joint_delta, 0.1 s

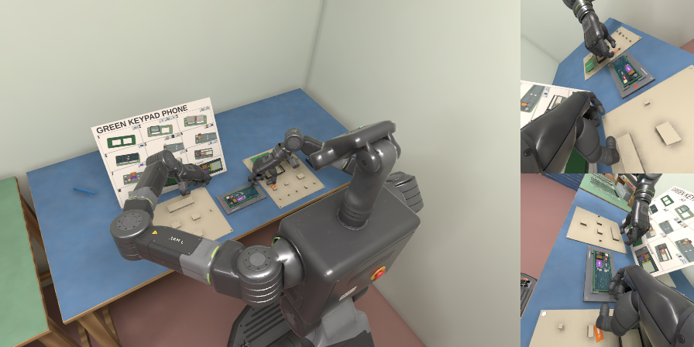R joints 44 35 -46 100 74 -73 -18, 439 -88 28, -16 7 -99, 42 91 0, 15, tips 17 26 106, 17 68 108, 6 43 74, -10 40 66, -22 39 59. L joints 78 38 -89 73 114 -58 -61, 533 144 32, 0 0 -100, -9 100 0, 29, tips 16 -16 107, 16 -78 108, 6 -44 74, -10 -40 66, -22 -39 60. Torso joints 294. Base. Camera -212 437 1015, 53 -41 -74, -54 -84 9

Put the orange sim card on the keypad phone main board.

R543491490401621414258501t500500500i500500500m500500500r500500499l501500499 L500500500500500500500501t500499500i500500500m500500500r500500500l500500500 B500500500
